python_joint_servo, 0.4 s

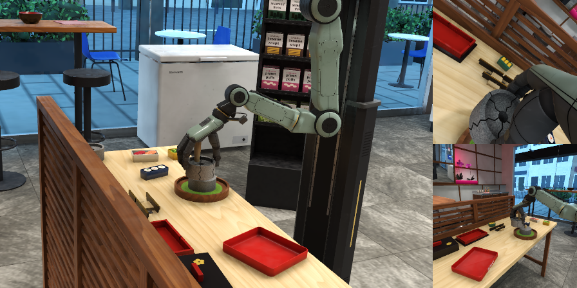R joints 29 -15 127 5 -76 -9, 429 -154 138, -1 0 -100, 94 -35 -1, 92, tips 19 0 149, 27 112 150, 5 111 150, -16 106 145. Torso joints 748. Camera 1600 1214 805, -64 -70 -31, -75 65 7
arm.servo_j([0.510, -0.260, 2.208, 0.088, -1.319, -0.152])
arm.gripper.move(0.092)
arm.move_thumb(0.019, 0.000, 0.149)
arm.move_index(0.027, 0.112, 0.150)
arm.move_middle(0.005, 0.111, 0.150)
arm.move_ring(-0.016, 0.106, 0.145)
torso.move(0.748)

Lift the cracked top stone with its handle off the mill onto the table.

arm.servo_j([0.259, -0.187, 2.038, -0.025, -1.209, 0.037])
arm.gripper.move(0.077)
arm.move_thumb(0.021, 0.032, 0.149)
arm.move_index(0.026, 0.091, 0.150)
arm.move_middle(0.005, 0.101, 0.149)
